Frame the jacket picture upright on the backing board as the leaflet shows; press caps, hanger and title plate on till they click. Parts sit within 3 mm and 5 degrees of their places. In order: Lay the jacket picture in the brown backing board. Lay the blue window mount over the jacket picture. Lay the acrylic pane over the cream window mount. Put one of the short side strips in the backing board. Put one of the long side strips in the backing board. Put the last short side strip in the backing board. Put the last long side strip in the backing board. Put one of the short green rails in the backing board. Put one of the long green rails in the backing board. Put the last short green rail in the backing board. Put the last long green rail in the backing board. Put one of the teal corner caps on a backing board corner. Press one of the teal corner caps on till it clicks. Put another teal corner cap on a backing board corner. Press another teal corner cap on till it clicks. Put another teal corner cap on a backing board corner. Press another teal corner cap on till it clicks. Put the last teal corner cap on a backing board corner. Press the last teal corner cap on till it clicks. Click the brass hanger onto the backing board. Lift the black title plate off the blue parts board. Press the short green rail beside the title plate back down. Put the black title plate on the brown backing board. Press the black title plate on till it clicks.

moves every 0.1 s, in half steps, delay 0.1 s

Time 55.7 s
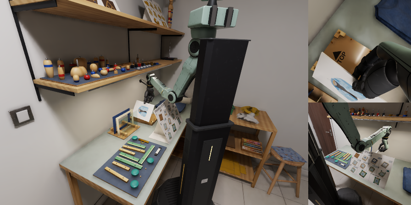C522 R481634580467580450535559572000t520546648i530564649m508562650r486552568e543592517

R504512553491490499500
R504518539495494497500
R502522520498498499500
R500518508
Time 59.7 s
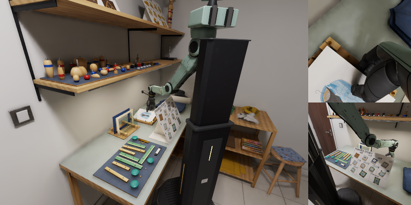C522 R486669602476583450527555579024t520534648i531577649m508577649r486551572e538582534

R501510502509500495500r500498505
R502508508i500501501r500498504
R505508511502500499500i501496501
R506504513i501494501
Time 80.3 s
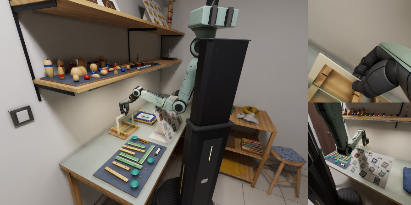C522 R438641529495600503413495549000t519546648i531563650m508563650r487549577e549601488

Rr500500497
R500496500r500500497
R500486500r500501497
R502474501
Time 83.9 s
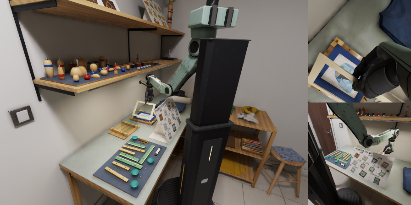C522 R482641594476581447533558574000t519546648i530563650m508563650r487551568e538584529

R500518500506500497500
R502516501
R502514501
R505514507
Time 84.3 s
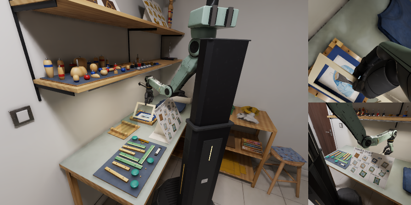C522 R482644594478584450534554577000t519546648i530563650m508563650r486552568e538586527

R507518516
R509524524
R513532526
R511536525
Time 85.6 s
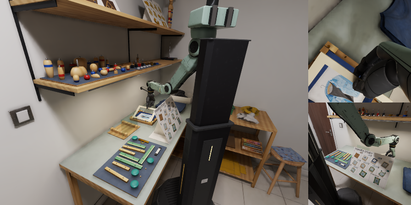C522 R486658602478584450534554577000t519547648i531565650m508564650r486552568e537582533

R499516497t500503499i500498499m500498499
R499522497t500499500i499500500m500500499
R499524497503500499500i499500499m500500499
R499526497t500498500i499499499m500500499
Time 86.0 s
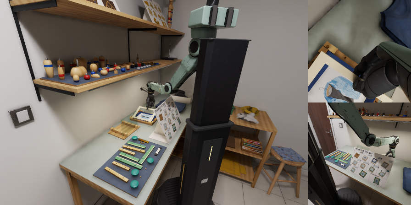C522 R486660603478584451534554577001t519547648i531568651m509567651r486552568e537581534

R499526495503500499500t500498500i500499499
R499524495504500498500t500497500i500501500m500502500
R499520497t500492501i500508500m500508500r500499503
R500518500503500499500t500489501i500510500m500510500r500499506
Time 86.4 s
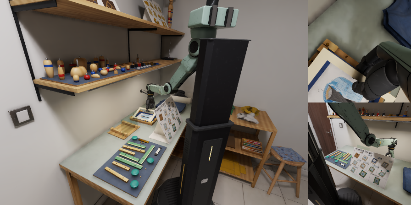C522 R486666602479585452535552578006t519543648i531569651m509568650r486552568e537581533

R500516500504500500500t500488501i500511500m500511500r500499506
R500514500i500508500m500508500r500499506
R501510503503500499500r500498505
R504506509t501500500r500498505
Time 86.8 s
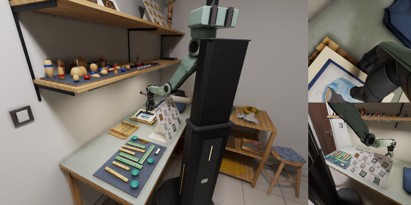C522 R486669602479586454535551579031t519530649i531581650m509581650r487550576e536581533

R505506512501500498500
R505508515i500499500
R506508513
R507506511i500501500
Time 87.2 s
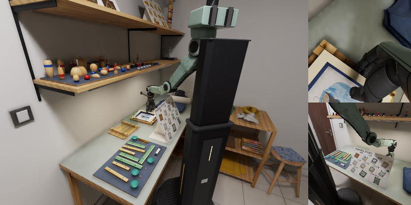C522 R487671605480587454535550579031t520531649i531579650m509582650r487548580e535579536

R507502511
R504488509
R503470506
R502458501
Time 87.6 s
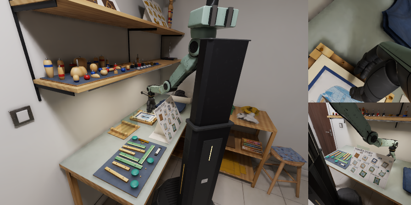C522 R488670607480587455535550579032t520531649i531582650m509582650r487548580e535578537

R499452497
R498456496
R498466496
R498482499
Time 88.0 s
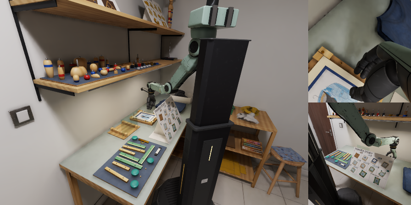C522 R488660607480587455535549580032t520531649i531582650m509582650r487548580e537581534

hold
R500500500
hold
R501498498i500499500m500499500
R500492488500496500500
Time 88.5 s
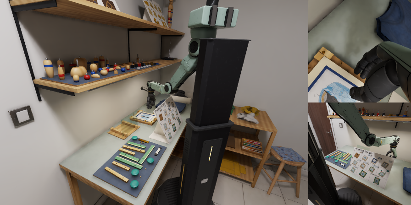C522 R488658607480587455535550579032t520531649i531582650m509582650r487548580e537581534

R501486475503492499500
R501480462505486499500
R502474448506482497500
R500468436508478498500
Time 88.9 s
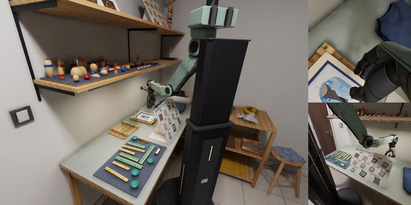C522 R488656602483588456530547583031t520531649i531581650m509581650r487548580e539586528

R499464426508472498500
R499460418509468496500
R497456410511466497500
R490454402513462498500
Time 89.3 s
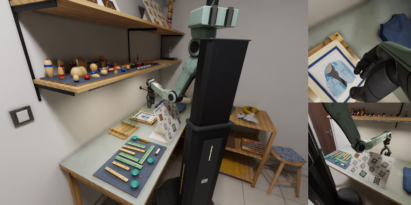C522 R489648587494592461514540591031t520531649i531581650m509581650r487548580e545594513

R485454394513458501500
R475456391515454502500
R465458392517452503500
R454462392516448505500
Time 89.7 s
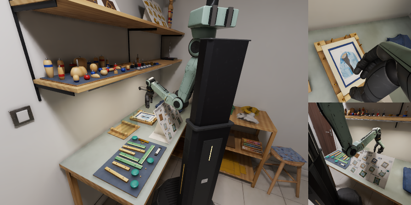C522 R486638564504596473485528595031t520531649i531581650m509581650r487548580e553600496

R445468396517446507500
R436476403516448509500
R434484411515448511500
R434490422512452511500
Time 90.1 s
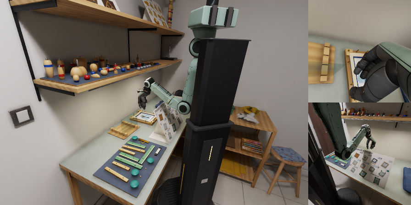C522 R475630542507599489448513585031t520531649i531581650m509581650r487548580e560602486

R436496431509456512500
R441500443507462511500
R446504453506468510500
R450506466504474509500
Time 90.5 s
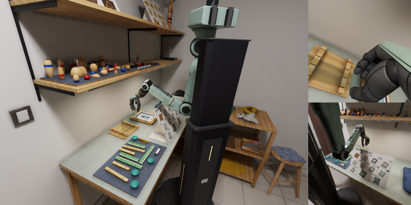C522 R461629527502600500423501563031t520531649i531581650m509581650r487548580e562603483

R456508479502480508500
R466506492501488505500
R472506500500494504500
R482504503
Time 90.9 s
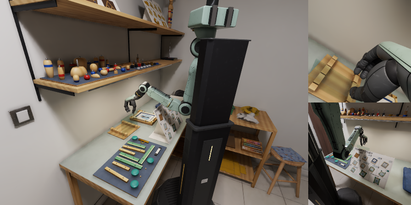C522 R452631522497600503414496551031t520531649i531581650m509581650r487548580e559602484

hold
hold
R503502499500498500500t500501500i500499500m500499500
R503510499t500505500i500496500m500496500
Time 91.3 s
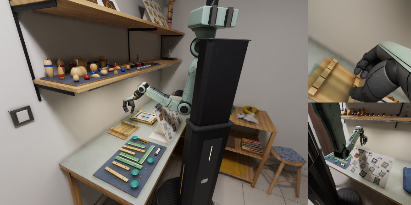C522 R450631523496600502414495550031t520531649i531581650m509581650r487548580e558602484

R502522501501498503500t500506500i500494500m500495500
R502530501t500505500i500494500m500494500
R500532500500500500500t500505500i500494500m500494500
R500526500t500505500i500494500m500494500
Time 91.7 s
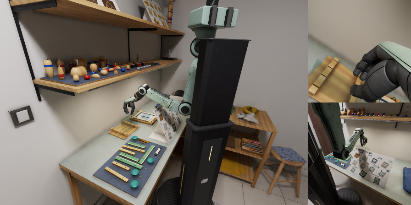C522 R450635523495600503413494549020t520537649i531575650m509575650r487548580e560603484

R500522500t500505500i500494500m500494500
R500514500t499505500i500494500m500494500
Rt499505500i500494500m500494500
R500502500t500505500i500494500m500494500
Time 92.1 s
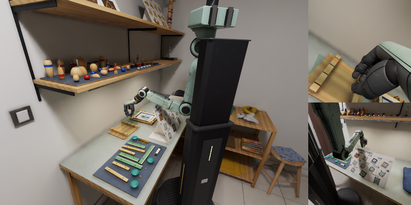C522 R450640523495600503413495549006t520543649i531568650m509568650r487548580e561603483

Rt500506500
Rt501506498i499496498m499497498
Rt502516494i498493496m499494496r500500497
Rt503524489i497488494m499489493r500500496
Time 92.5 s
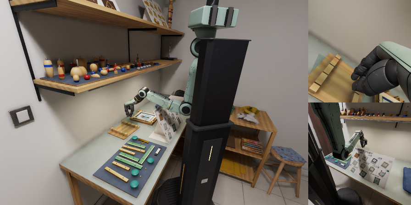C522 R450640523495600503413495549000t519545650i531564651m509564651r487548580e561603483

Rt503525490
Ri497487495m498488494r500500496
hold
R500496500r500500497
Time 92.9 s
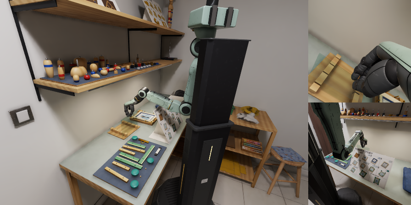C522 R450641523495600503413495549000t519547648i531563650m509563650r487548575e561603483

R500486500t503525490r500501497
R500472500498500499500
R502458504r500501497
R505448512500502500500
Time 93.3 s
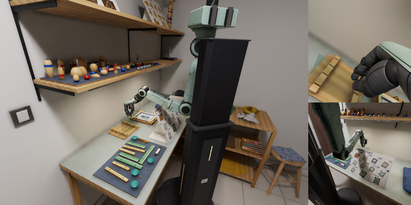C522 R450638523496600502413495549000t519547648i531563650m507563650r487549571e560603484

R518448524499514502500r500501498
R531456534496530502500
R542478524489548498500r500502499
R548498509481564496500
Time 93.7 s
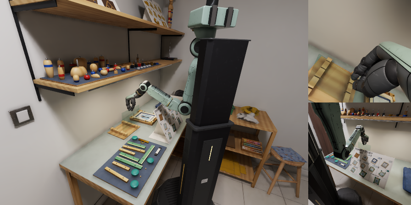C522 R454627527494600501419495559000t519547648i531563650m507563650r487550569e559602484

R548508500477572496500
R548512498476574498500
R548512498475574499500
R549512503473574503500
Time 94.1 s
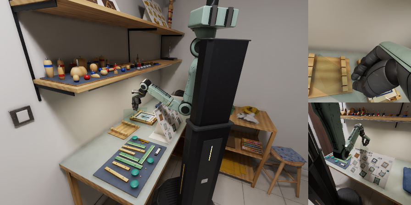C522 R464628528493599488459508591000t519547648i531563650m507563650r487552568e560602484

R548512509471572506500
R547512518469570510500
R544510539466568515500
R540508558463562516500
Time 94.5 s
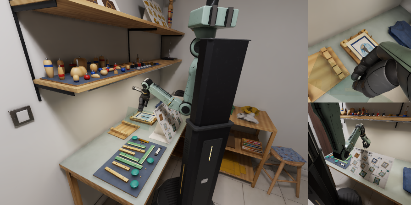C522 R474630530476594474511529595000t519547648i531563650m507563650r487552568e561603484

R530508575467542513500
R520510585471522511500
R513512593473512507500
R511514605476500502500
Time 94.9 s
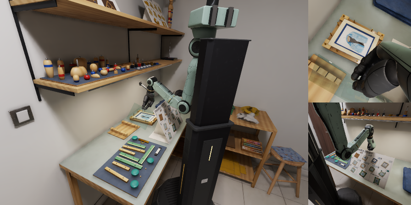C522 R480632545456581462536555576000t519547648i531563650m507563650r487552568e559602490

R508510613478492499500
R505502611484488495500
R504496604491486492500
R502492592493486492500
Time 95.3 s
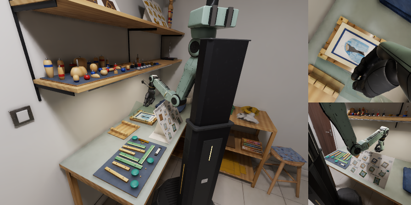C522 R481634568458573446533567566000t519547648i531563650m507563650r487552568e548596510

R500492581498488492500
R501496570503490490500
R499504557505492491500
R501514542503494495500
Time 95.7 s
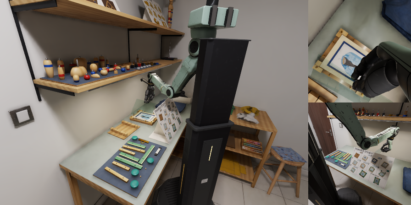C522 R482633587468573440531568567000t519547648i531563650m507563650r487552568e540586527

R500522528502496497500
R499524513
R498516503503500499500
R500508500
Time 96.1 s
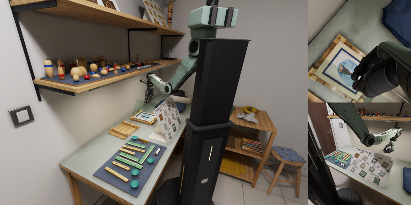C522 R482637593473575439530566568000t519547648i531563650m507563650r487552568e538582533

hold
hold
hold
R501506503497500501500i496487494r500500499
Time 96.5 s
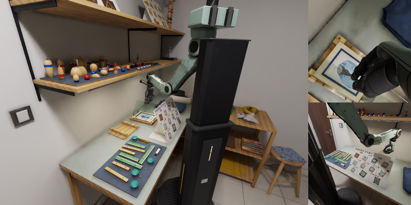C522 R482638594473575440530566569000t519547648i531563650m507563650r487552568e538582532

R503512506494500499500
R505516507494498499500
R504518505496498500500
R502514501497500501500
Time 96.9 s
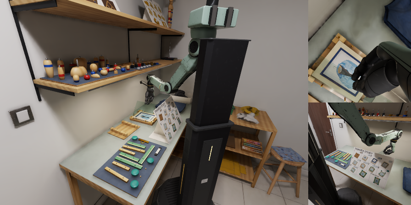C522 R483641595474573437530568567000t519547648i530562650m507563650r487552567e537581535

R501510503
R504512509
R509518517
R514526524
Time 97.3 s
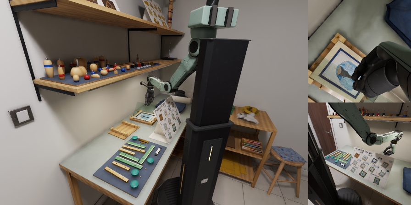C522 R483645596474573436530569566000t519547648i530563650m507563650r487552567e537580536

R513532529
R511536525
R510538519
R508534514
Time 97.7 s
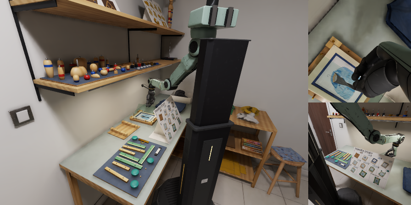C522 R486652601474572436530569566000t519547648i530563650m507563650r487552567e537575541

R504526509
R502514504
R500504500
hold
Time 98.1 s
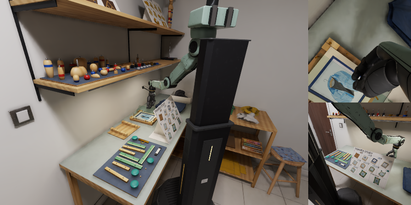C522 R487657603474572436530569566000t519547648i530563650m507564650r487552567e536572545

Rt502524490
Rt502518493i498489496m500491495
R499506497t501506498i499496499m500497499
R498512496t500499500i500500499m499500500
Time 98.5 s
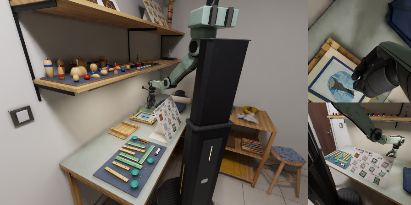C522 R487657603474572436530569566000t519547648i531564650m508564650r487552567e536573544

R498512496506500497500i500500499
R498510499510500494500t500499500i500500499m500500499
R500510500510500494500t500499500i499500500m500500499
R502510504512500495500t500497500i499502500m500502499
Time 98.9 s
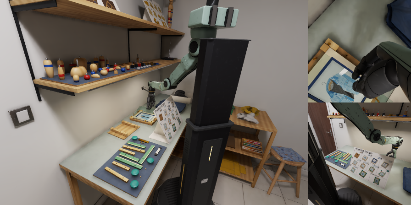C522 R487659603476576440532565569002t518545648i531566650m507566651r487552567e536574542

R501516505512500495500t500493500i500507500m500508499r500499504
R502520504510500494500t501488500i500512499m501512499r500498506
R501522503512500495500t501489500i500513500m502515499r500499506
R500526500512500495500t501492500i500513499m501509500r500499507
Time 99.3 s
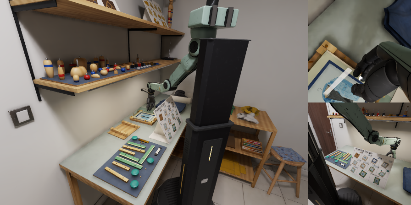C522 R487663604479582446534558574021t519536648i530576650m507576649r487550572e535576539

R501528498512500495500m500503500r500499506
R499528497510500494500i501505500r500499505
R502520501506500497500i501498500
R502510508i500496501
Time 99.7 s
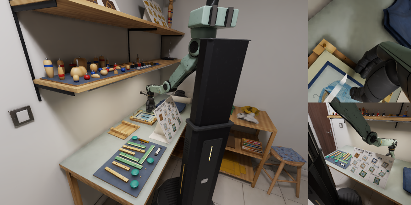C522 R487670604482586453536550579035t519530648i531587649m508583650r487549579e535578536

R506506513m501498500
R506504513
R502504504i500499500m500499501
R498500496
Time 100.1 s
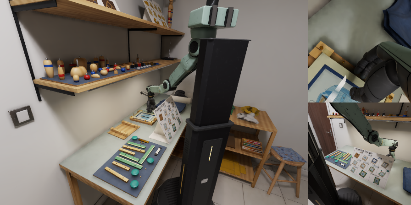C522 R488671607482587453536550579033t519530648i530582650m509581650r487549580e534576539

R497500494
R497500494
Ri500499500m500500499
R501496498
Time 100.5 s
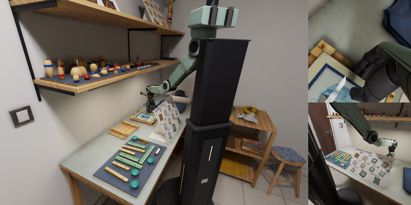C522 R488671606482587454536550579033t519530648i531582650m508581651r487549580e534577538

R502486504m500500499
R504472509
R504458509
R504450505
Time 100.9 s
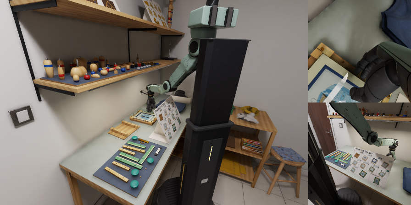C522 R488667607482587454536550579032t519530648i531582650m508582650r487549580e535578537

R502452501
R499464497
R498480496
hold
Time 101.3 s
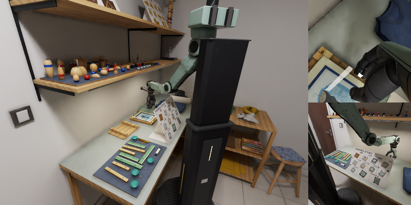C522 R488658607482587454536550579032t519530648i531582650m508582650r487549580e537580535

hold
Rm500500501
Rt500501500i500498500m500501500
R501496503497500501500t500504500i500494500
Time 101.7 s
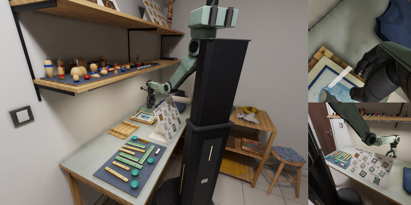C522 R488658607482587454536550579033t519530648i531582650m508582650r487549580e537580535

R501492503494500503500i500499500
R501490503488500505500t500504500
R502488501485500505500t500503500
R502484501487500506500t500503500
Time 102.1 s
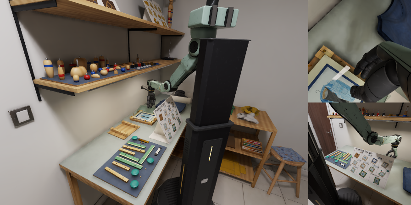C522 R488656607480583448534556575028t520535648i531581650m508583650r487549580e536578538

R501486498487500506500t500503500
R499486497490500506500t500503500
R498490499493500505500t500503500
R500494500494500503500t500503500
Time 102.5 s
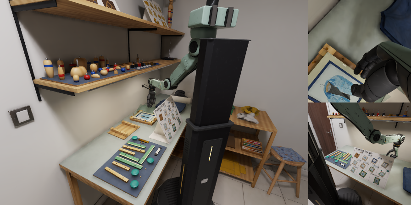C522 R488653606476577441532564570025t520538648i531581650m508583650r487549580e536575542

hold
Rt500503500
hold
Rt499503500
hold
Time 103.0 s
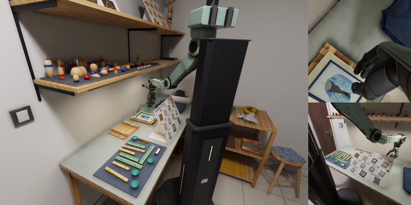C522 R488652606475576439531566569020t520543648i531581650m508583650r487549580e536573544

Rt500502500
Rt500503500
hold
Rt500502500
Rt500503500
hold
Rt500503500
Rt500499500i500498499
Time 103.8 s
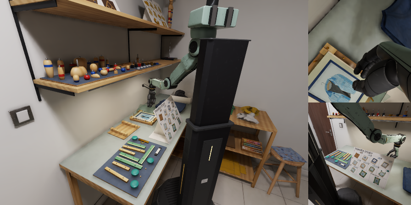C522 R488652606475576439531565569014t520548648i531581650m508583650r487549580e536574544

Rt501505498i499494499m500497499r500500499
Rt501513495i499491498m500493498r500500496
Rt502521491i499488497m500489497
Ri499491497r500500496
